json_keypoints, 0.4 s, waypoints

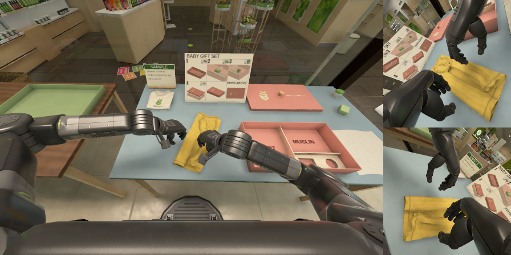R 340 -60 99, 1 2 -100, 86 50 2, 35, tips 15 22 124, 21 72 126, 4 72 126, -12 73 122, -27 74 110. L 389 66 100, -1 -1 -100, -63 77 -1, 30, tips 15 -25 124, 21 -69 125, 4 -71 125, -12 -73 122, -28 -75 109. Base. Head 0 52. Camera 74 0 615, 60 0 -80, 0 -100 0
{"right": {"points": [339.3, -62.7, 218.7, 316.6, -74.1, 98.2, 364.3, -46.4, 99.3], "thumb": [15.2, 22.0, 124.1], "index": [21.0, 72.0, 125.5], "middle": [4.1, 72.3, 125.6], "ring": [-12.5, 72.6, 121.6], "little": [-27.3, 74.2, 109.6]}, "left": {"points": [389.3, 67.3, 219.5, 372.6, 85.0, 99.4, 404.5, 46.1, 99.7], "thumb": [15.3, -24.8, 123.6], "index": [20.7, -69.3, 124.9], "middle": [4.1, -71.1, 125.0], "ring": [-12.4, -72.7, 121.8], "little": [-27.7, -74.9, 109.4]}, "base": [0.0, 0.0, 0.000], "head": [-0.002, 0.909]}

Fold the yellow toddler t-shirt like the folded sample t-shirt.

{"right": {"points": [269.9, -41.9, 205.3, 246.7, -42.6, 84.4, 299.8, -27.0, 86.7], "thumb": [15.2, 21.9, 124.1], "index": [21.0, 72.3, 125.7], "middle": [4.1, 72.4, 125.6], "ring": [-12.0, 72.7, 121.9], "little": [-27.3, 74.4, 109.6]}, "left": {"points": [318.7, 79.9, 206.7, 301.4, 96.6, 86.0, 329.6, 49.1, 88.0], "thumb": [15.5, -21.2, 123.7], "index": [20.7, -71.8, 125.2], "middle": [4.2, -72.1, 124.8], "ring": [-12.4, -72.6, 121.8], "little": [-27.7, -75.1, 108.9]}, "base": [0.1, 0.2, 0.000]}
